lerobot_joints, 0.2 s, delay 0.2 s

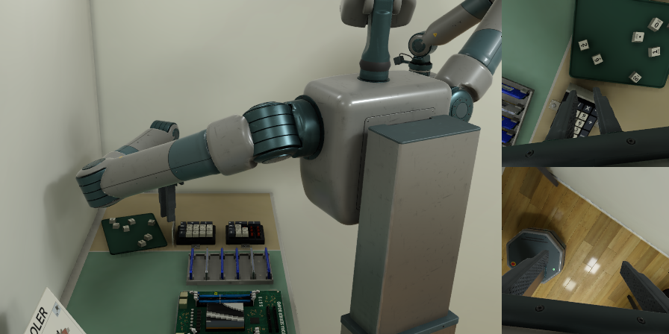R joints -7 134 -12 129 -61 50 -153, 393 -456 323, 0 0 -100, 0 -100 0, 128. L joints 56 46 -64 102 68 -94 148, 585 289 84, -1 -1 -100, 99 15 -1, 28. Torso joints 824. Base. Camera -914 805 889, 82 -43 -38, -46 -89 2
{"right_j1.pos": -7.0, "right_j2.pos": 134.0, "right_j3.pos": -11.7, "right_j4.pos": 129.4, "right_j5.pos": -61.4, "right_j6.pos": 50.0, "right_j7.pos": -153.2, "right_grip.pos": 100, "left_j1.pos": 55.8, "left_j2.pos": 46.1, "left_j3.pos": -64.2, "left_j4.pos": 101.6, "left_j5.pos": 67.8, "left_j6.pos": -94.0, "left_j7.pos": 148.0, "left_grip.pos": 22, "t1.pos": 824.3, "forward.pos": 0.0, "left.pos": 0.0, "turn_left.pos": 0.0}

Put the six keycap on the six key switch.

{"right_j1.pos": -7.0, "right_j2.pos": 134.0, "right_j3.pos": -11.7, "right_j4.pos": 129.4, "right_j5.pos": -61.4, "right_j6.pos": 50.0, "right_j7.pos": -153.1, "right_grip.pos": 100, "left_j1.pos": 52.4, "left_j2.pos": 47.3, "left_j3.pos": -62.3, "left_j4.pos": 92.2, "left_j5.pos": 65.2, "left_j6.pos": -89.2, "left_j7.pos": 151.6, "left_grip.pos": 22, "t1.pos": 824.3, "forward.pos": -0.1, "left.pos": 0.0, "turn_left.pos": 0.0}
